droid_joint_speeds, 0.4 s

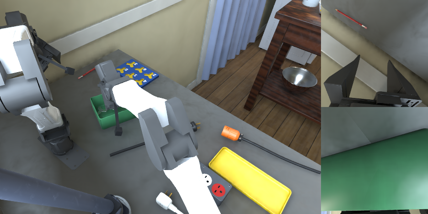R joints 70 57 53 25 98 8, 291 289 17, 36 61 -71, -86 51 0, 22. L joints -63 -29 133 38 85 38, 215 520 122, 34 51 -79, -90 -5 -43, 75. Camera -92 -211 650, 56 41 -72, 61 -79 2

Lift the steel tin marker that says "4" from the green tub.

[0.02, 0.00, -0.02, 0.03, 0.01, 0.01, 0.71, 0.00, 0.00, 0.00, 0.00, 0.00, 0.00, 0.00]
